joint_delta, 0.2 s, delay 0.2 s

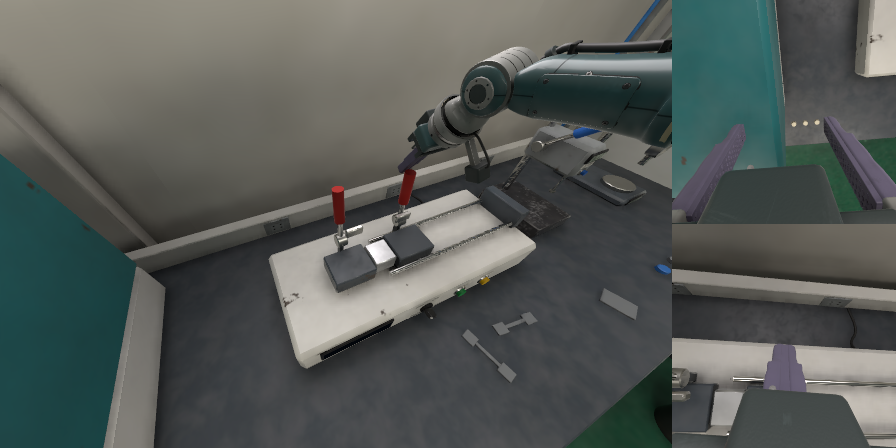R joints 32 34 -32 60 35 -47 11, 489 -331 1152, 55 -6 -83, -4 -100 5, 0. L joints 87 67 -80 111 92 -98 45, 313 274 1364, 0 0 -100, 0 -100 0, 80. Torso joints 942. Camera 172 -32 1426, 61 -27 -74, -40 -92 0

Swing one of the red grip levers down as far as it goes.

R342602530702541442556501 L500501500501500500500500
